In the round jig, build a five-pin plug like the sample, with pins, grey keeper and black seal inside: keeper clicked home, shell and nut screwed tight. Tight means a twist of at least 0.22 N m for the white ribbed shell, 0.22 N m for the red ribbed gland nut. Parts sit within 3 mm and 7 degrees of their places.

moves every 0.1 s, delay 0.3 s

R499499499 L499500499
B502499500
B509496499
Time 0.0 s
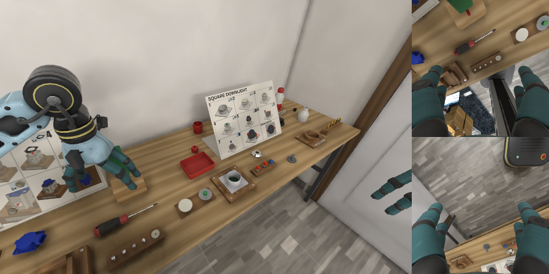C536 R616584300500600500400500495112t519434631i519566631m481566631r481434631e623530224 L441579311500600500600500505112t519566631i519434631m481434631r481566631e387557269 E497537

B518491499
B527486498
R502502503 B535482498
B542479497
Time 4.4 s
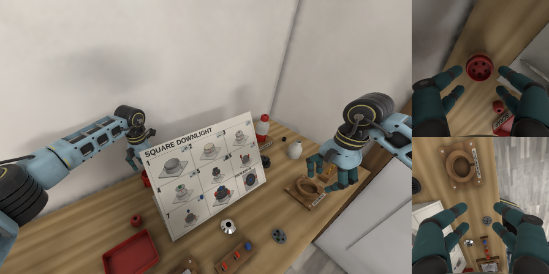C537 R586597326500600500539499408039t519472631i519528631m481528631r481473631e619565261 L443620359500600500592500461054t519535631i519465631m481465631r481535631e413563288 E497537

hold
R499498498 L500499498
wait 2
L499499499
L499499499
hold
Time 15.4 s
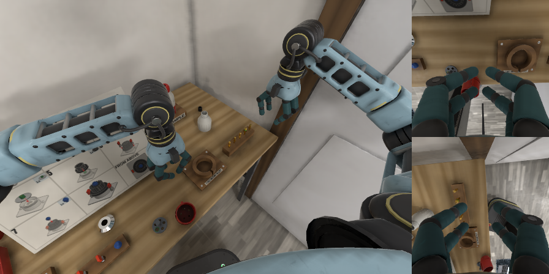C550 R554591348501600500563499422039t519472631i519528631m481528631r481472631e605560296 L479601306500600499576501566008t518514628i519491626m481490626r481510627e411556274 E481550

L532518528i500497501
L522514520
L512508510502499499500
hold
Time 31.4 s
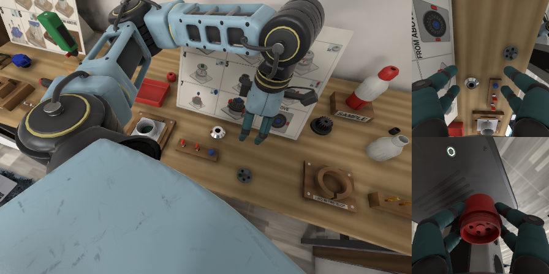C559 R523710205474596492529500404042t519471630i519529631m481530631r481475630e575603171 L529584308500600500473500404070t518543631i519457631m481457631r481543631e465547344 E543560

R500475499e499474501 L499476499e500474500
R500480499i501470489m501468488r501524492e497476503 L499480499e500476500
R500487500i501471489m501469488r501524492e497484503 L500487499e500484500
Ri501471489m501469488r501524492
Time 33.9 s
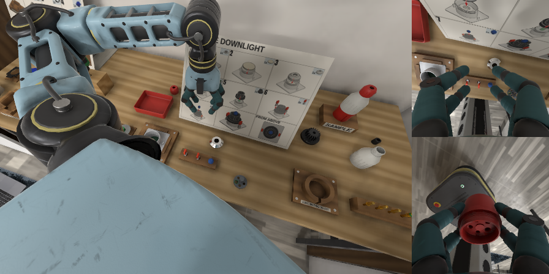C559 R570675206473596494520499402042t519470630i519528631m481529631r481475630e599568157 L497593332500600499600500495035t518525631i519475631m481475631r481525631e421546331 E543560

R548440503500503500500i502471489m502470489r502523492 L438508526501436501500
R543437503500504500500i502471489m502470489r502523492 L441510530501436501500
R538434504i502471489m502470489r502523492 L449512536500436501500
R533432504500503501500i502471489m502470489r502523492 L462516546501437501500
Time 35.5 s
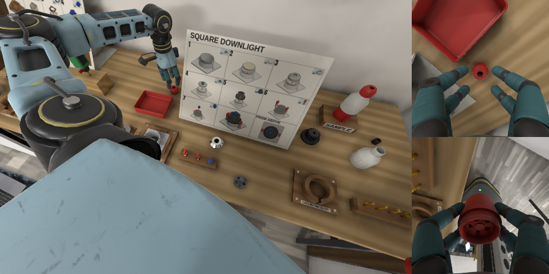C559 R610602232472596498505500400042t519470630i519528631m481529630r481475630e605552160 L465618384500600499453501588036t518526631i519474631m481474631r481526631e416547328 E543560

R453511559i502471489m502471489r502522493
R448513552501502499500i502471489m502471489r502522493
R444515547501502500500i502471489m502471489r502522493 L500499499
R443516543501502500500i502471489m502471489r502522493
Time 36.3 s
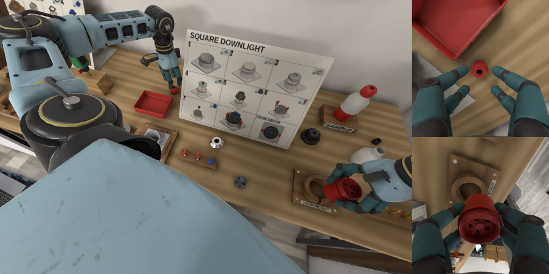C559 R583607273473596499500498400042t519470630i519528631m481529630r481476630e610570200 L466618384500600500454500589036t518526631i519474631m481474631r481526631e417547328 E543560

R451524533i503471489m503471489r503522493
R464530523i503471489m503471489r503522493
R479530513i503471489m503471489r503522493
R490522505i503471489m503471489r503522493
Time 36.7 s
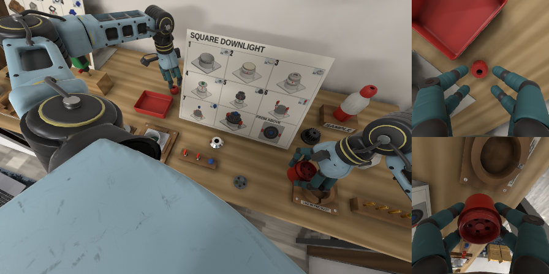C559 R564613286473596499498498400042t519470630i519528631m481528630r481476630e604575216 L467618384500600500454500589036t518526631i519474631m481474631r481526631e417547328 E543560

Ri503471489m503471489r503522493
R499503499i503471488m503471489r503522492
Ri503471488m503471489r503522492
Ri503471489m503471489r503522493
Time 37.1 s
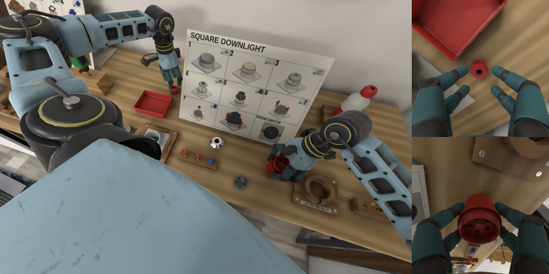C559 R555623293473596499498498400042t519470630i519528631m481528630r481475630e598579223 L467618384500600500454500589036t518526631i519474631m481474631r481526631e417547328 E543560

Ri503471489m503471489r503522493
Ri503471489m503471489r503522493
Ri503471489m503471489r503522493
R500499498i503471489m503471489r503522493 L501498498
Ri503471489m503471489r503522493
Ri503471488m503471489r503522492
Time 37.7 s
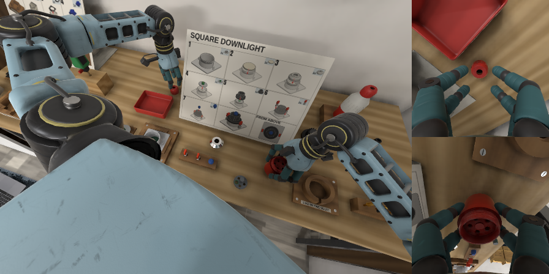C559 R555624293473596500498499400042t519470630i519528631m481528630r481475630e598579222 L467618384500600500454500589036t518526631i519474631m481474631r481526631e417547328 E543560

Ri503471488m503471489r503522492
R500499499i503471489m503471489r503522493
Ri503471489m503471489r503522493
Ri503471489m503471489r503522493
R500502499i503471489m503471489r503522493
R500506499i503471489m503471489r503522493
R500509498i503471489m503471489r503522493
R500509498i503471489m503471489r503522493
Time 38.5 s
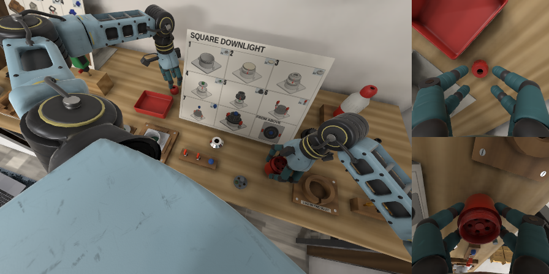C559 R555624293473596500498499400042t519470630i519528631m481528630r481475630e598579222 L467618384500600500454500589036t518526631i519474631m481474631r481526631e417547328 E543560

Ri503471488m503471489r503522492
R500503499i503471488m503471489r503522492
Ri503471488m503471489r503522492
R501502499i503472489m503471489r503522492
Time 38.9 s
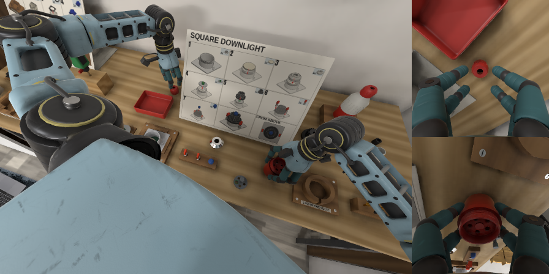C559 R555626293473596500498499400042t519470630i519528630m481528630r481475630e598580222 L467618384500600500454500589036t518526631i519474631m481474631r481526631e417547328 E543560

Ri503471489m503471489r503522492
Ri503471489m503471489r503522492
Rt499513497i502482495m502482495r502514496
Rt500502500i500497500m500497500r500502500
Rt500498500i500502500m500502500r500498500
Rt500496500i500504500m500504500r500496500
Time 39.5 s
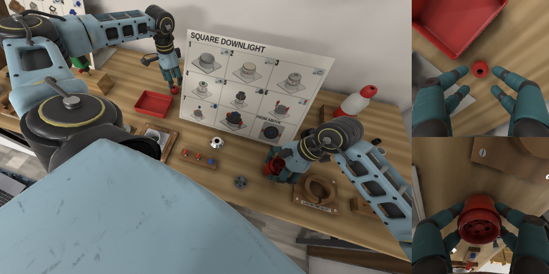C559 R555626293473596500498499400042t519470630i519528630m481528630r481475630e598580222 L467618384500600500454500589036t518526631i519474631m481474631r481526631e417547328 E543560

R500500499500503499500t500492500i500508500m500507500r500489500
R500494499500510494500t499491500i500509500m500509500r500486500
R499489499500516489500t499495500m500507500r500489500
R498486498498521485500r500495500
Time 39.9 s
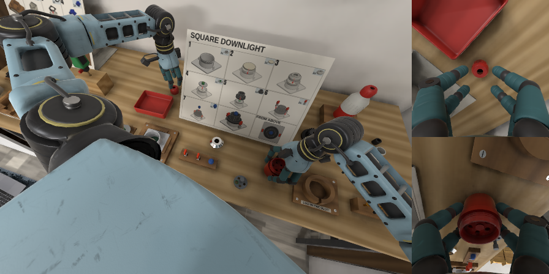C559 R555627293473596500498499400049t519466630i519531630m481532631r481472631e598580222 L467618384500600500454500589036t518526631i519474631m481474631r481526631e417547328 E543560

R498485499497522484500i500501500m500501500
R499485500496522484500t500501501i500500501
R499488500496518487500
R500492499498512492500
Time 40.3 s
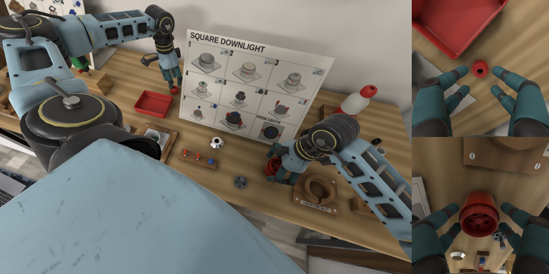C559 R555624293485599502479499402063t518460630i519539630m481539631r481461631e598579223 L467618384500600500454500589036t518526631i519474631m481474631r481526631e417547328 E543560

hold
hold
R500499499
hold
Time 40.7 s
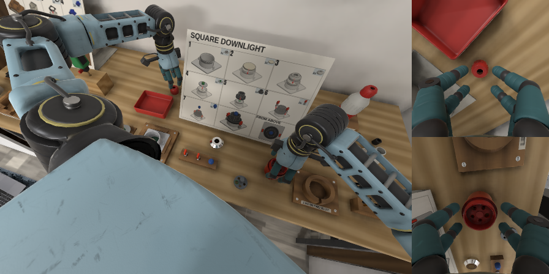C559 R555620293499600500460500408062t518461631i519539631m481539631r481461631e596577229 L467618384500600500454500589036t518526631i519474631m481474631r481526631e417547328 E543560

hold
R501500499
R502500500
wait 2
R501499499
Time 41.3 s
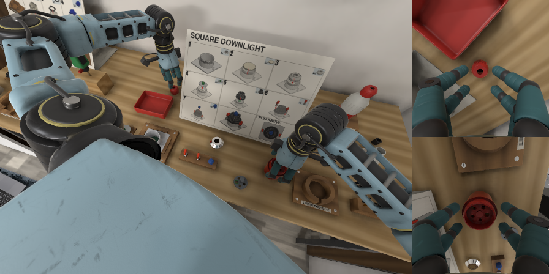C559 R555620293500600500460500408062t518461631i519539631m481539631r481461631e596577229 L467618384500600500454500589036t518526631i519474631m481474631r481526631e417547328 E543560

hold
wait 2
Rt500509500i500491500m500490501r500510501
Rt500512500i500488500m500487501r500512501
Rt500512499m500488500r500512500
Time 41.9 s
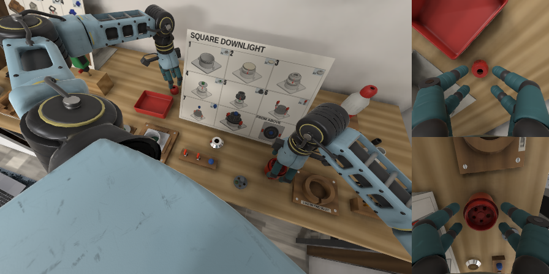C559 R556620293500600500460500408062t518461631i519539631m481539631r481461631e596576229 L467618384500600500454500589036t518526631i519474631m481474631r481526631e417547328 E543560

Rt500512500i500488500m500488500r500512500
Rt500504499i500494499m500494499r500506499
Rt500509498i500485496m500486496r500514496
Rt500514495i500478492m500479492r500520493
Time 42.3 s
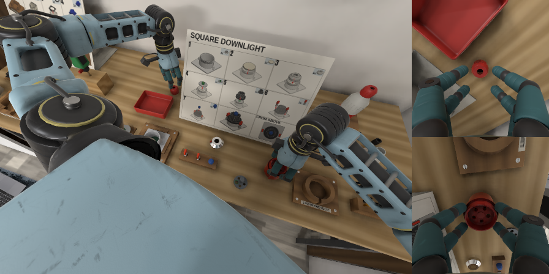C559 R556620293500600500460500408041t518472631i519529632m481528631r481472631e596576229 L467618384500600500454500589036t518526631i519474631m481474631r481526631e417547328 E543560

Ri500479493m500480493r500519494
Rr500517494
Rm500482494
hold
R500498499
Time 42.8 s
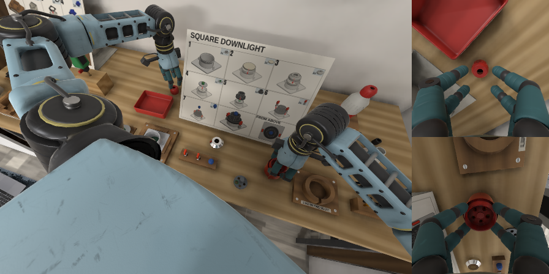C559 R556620293500600500460500408035t519475630i519526631m481524631r481476631e596576229 L467618384500600500454500589036t518526631i519474631m481474631r481526631e417547328 E543560

R500493498
R501483498500499500500e504488504
R508476494500497500500e513476501
R523473487499493500500e523468490
R538476479499490500500i500479493m500480493r500518494e528471475
R548481472499487500500t500515495i500476491m500477491r500521492
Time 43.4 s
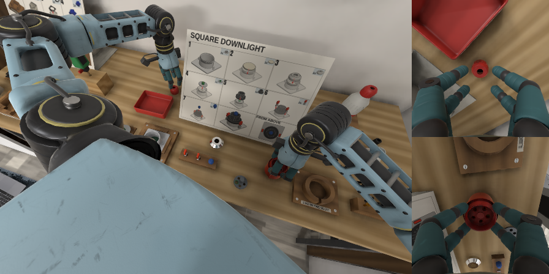C559 R556618293500600500460500408035t519475630i519526631m481524631r481476631e597575229 L467618384500600500454500589036t518526631i519474631m481474631r481526631e417547328 E543560

R553486469500485500500t500517494i500473490m500475490r500524491
R554489468500484500500t500518494i500472489m500473489r500525490
R549493472499486500500
R538499478499489500500
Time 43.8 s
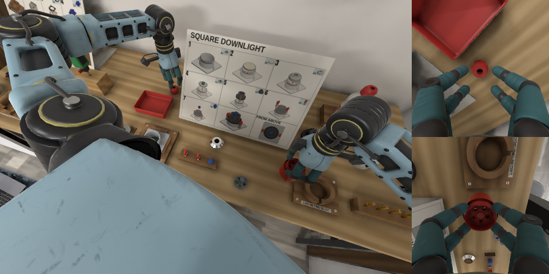C559 R566610288500600500469500405035t519475630i519526631m481524631r481476630e605566223 L467618384500600500454500589036t518526631i519474631m481474631r481526631e417547328 E543560

R525504485499493500500
R513505492t499516495i500474490m500475490r500524491
Rt499511497i501481494m501482494r501517494
hold
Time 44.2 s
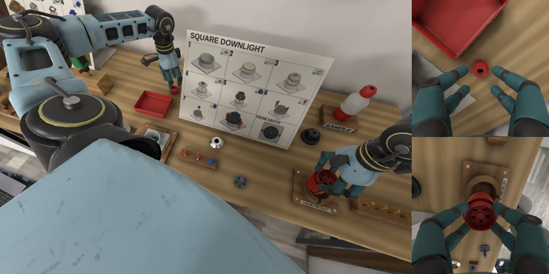C559 R582608279499600500485500401034t520475630i519526631m481524631r481476630e611563209 L467618384500600500454500589036t518526631i519474631m481474631r481526631e417547328 E543560

R500500498500500499500i501481494m501482494
Rt499512497i501481494m501482494
hold
hold
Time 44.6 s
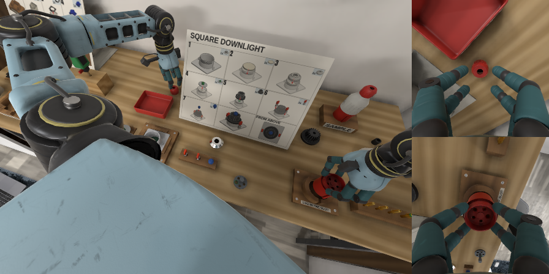C559 R585609277499600499489499401035t519475630i519526631m481524631r481476630e611563206 L467618384500600500454500589036t518526631i519474631m481474631r481526631e417547328 E543560

R498503500500502500500
R497507500500505500500
R497510500500505500500
R498509499
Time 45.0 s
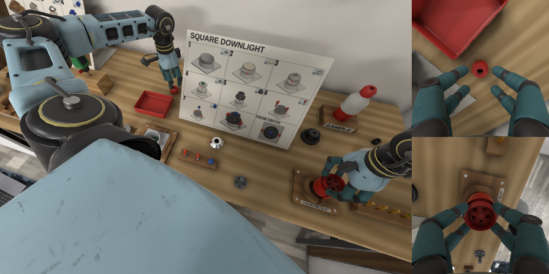C559 R585609277500600499489499401035t519475630i519526631m481524631r481476630e611563206 L467618384500600500454500589036t518526631i519474631m481474631r481526631e417547328 E543560

R499507499501498500500
R499504499501494500500
R500502498501491500500
R500502498500490500500t499514496i501478492m501479493r501520493
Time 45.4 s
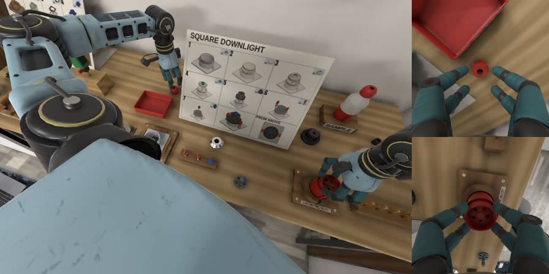C559 R584612277500600499484499401035t519475630i519526631m481524631r481476630e611564206 L467618384500600500454500589036t518526631i519474631m481474631r481526631e417547328 E543560

R501504498t499516495i501475491m501476491r501523492
R501507499500499500500t499518494i501473489m501474489r501526490
R500510498500503500500i501473490m501474490r501526490
R500513498501504500500i501473490m501474490r501526490
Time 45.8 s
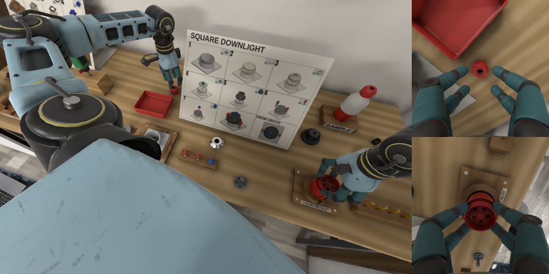C559 R584613277500600500494500400035t519475630i519525631m481524630r481476630e611564206 L467618384500600500454500589036t518526631i519474631m481474631r481526631e417547328 E543560

R500515498501503500500t500518494i500473490m500474490r500526489
R500517498
hold
hold
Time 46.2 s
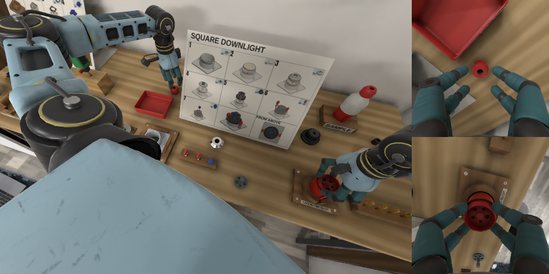C559 R585613278500600499491499400035t519474630i519525630m481523630r481476631e611564206 L467619384500600500454500589036t518526631i519474631m481474631r481526631e417547328 E543560

R501500500500500500500
hold
hold
hold
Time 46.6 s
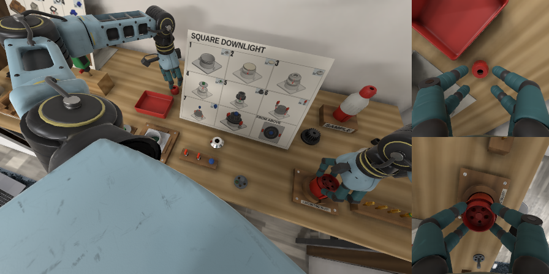C559 R585614278500600498491498400035t520473630i519523629m481522629r481474631e611565207 L467619384500600500454500589036t518526631i519474631m481474631r481526631e418547329 E543560

R500501498
hold
R500501498503500500500
R500501497504501500500
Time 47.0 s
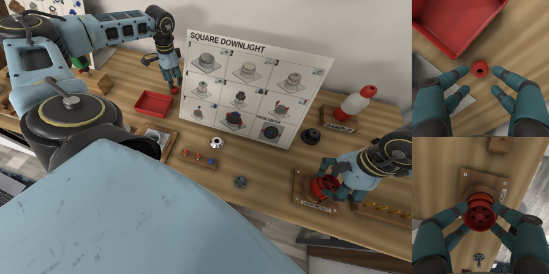C559 R585613278500600497491497400034t520474630i519525630m481524630r481475630e611564207 L467618384500600500454500589036t518526631i519474631m481474631r481526631e417547328 E543560

R500502497
R500504497503501499500
R500506498 L500500499
R500507499
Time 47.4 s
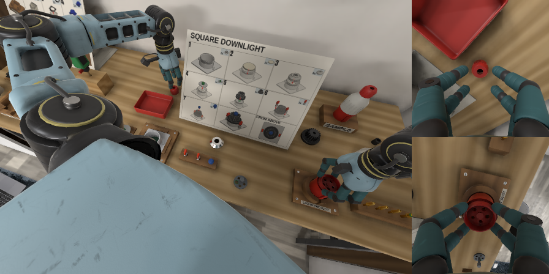C559 R585613277500600500490500400034t520474630i519525630m481524630r481475630e611564206 L467618384500600500454500589036t518526631i519474631m481474631r481526631e417547328 E543560

hold
hold
R500505499501499500500
R500502498
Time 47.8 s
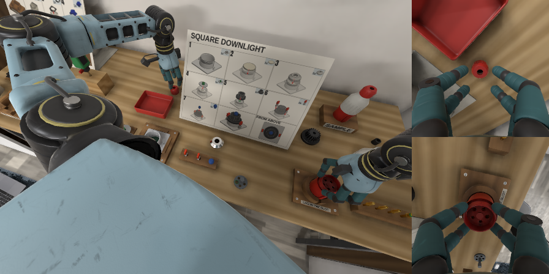C559 R585613277500600501490501401034t520474630i519524630m481523630r481475630e612564205 L467619384500600500454500589036t518526631i519474631m481474631r481526631e417547328 E543560

R500502498501497500500
R501502498501496500500
R500502498501496500500
R501503499501497499500
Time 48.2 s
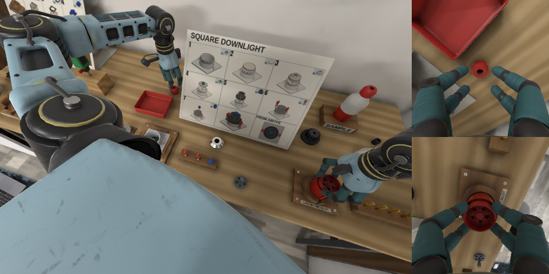C559 R585613277500600500491500400034t520474630i519524630m481523630r481475630e611564205 L467619384500600500454500589036t518526631i519474631m481474631r481526631e417547328 E543560

R500504499
R500503499t499512497i500481494m500482494r500519494
Rt499514496i500479493m500479493r500521493
Rt499512497i500481494m500481494r500519494
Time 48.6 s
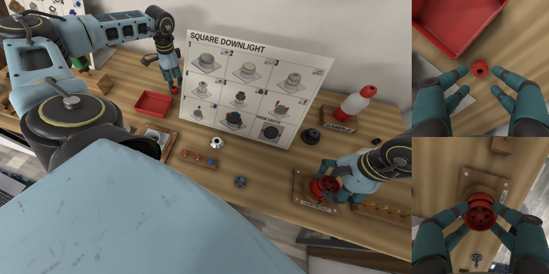C559 R585614277500600501495501400034t520475630i519525630m481524630r481476630e611564205 L467618384500600500454500589036t518526631i519474631m481474631r481526631e417547328 E543560

Rm500482494r500518494
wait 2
R500503499
R500506499
R500508499
R500508499
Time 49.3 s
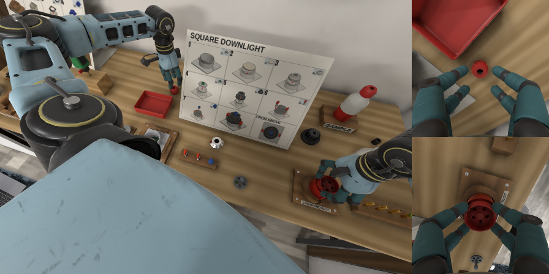C559 R585614277500600501495501400034t520475630i519525630m481524630r481476630e611565205 L467618384500600500454500589036t518526631i519474631m481474631r481526631e417547328 E543560

R500507499
R500505499
R500503499
Rt499513497i500480493m500480493r500519494
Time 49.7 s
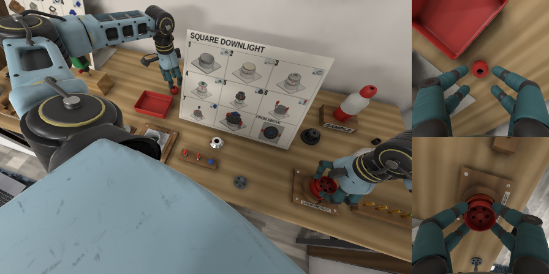C559 R585617277500600501495501400034t520475630i519525630m481524630r481476630e611566205 L467619384500600500454500589036t518526631i519474631m481474631r481526631e417547328 E543560

Rt499515496i500477492m500477492r500522493
Rt499517495i500474490m500475490r500525491
Rt499518494i500473489m500473489r500526490
hold
E493499
E470495
